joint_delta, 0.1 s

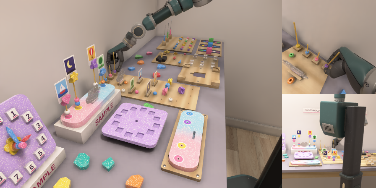R joints 55 65 -85 57 97 -18 16, 590 -520 862, 13 21 -97, 91 -41 3, 11, tips 15 28 124, 15 65 125, 6 43 75, -10 40 66, -21 39 60. Torso joints 802. Base. Camera 669 381 1255, -20 -83 -52, -97 23 1

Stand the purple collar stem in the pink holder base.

R500499503497506495493494t500505500i500495500m500500500r500500500l500500499 B500500500
